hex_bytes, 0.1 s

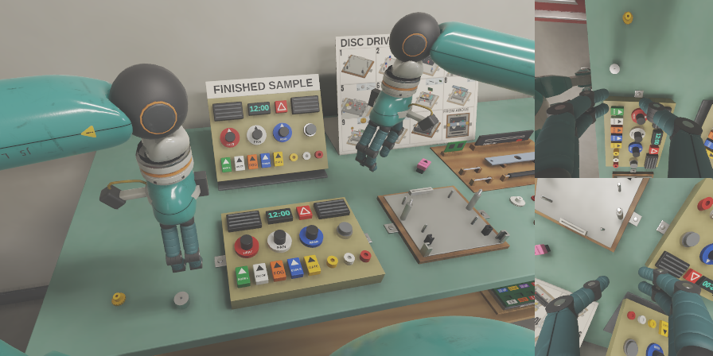R 232 392 508, 0 100 0, -75 0 -66, 40, tips 0 -29 145, 12 28 146, -12 28 146. L -113 384 281, 0 100 2, -19 -2 98, 42, tips 0 30 146, 12 -29 147, -12 -29 147. Base. Camera 1319, 1 67 74, 100 -1 0

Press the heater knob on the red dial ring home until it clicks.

800800800800800800AF68008008008008008008008008008107FD8078097F6800AB0800800800800800800800800800800800800
